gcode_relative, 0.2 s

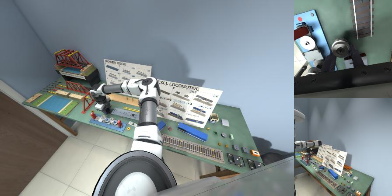R 763 182 32, 0 0 -100, 86 -50 0, 35. Base. Camera 248 -19 675, 66 -16 -73, -23 -97 0

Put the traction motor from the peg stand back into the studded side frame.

G91 G1 X-0.2 Y0.2 Z19.7 A0.0 B0.0 C0.0 S0.0
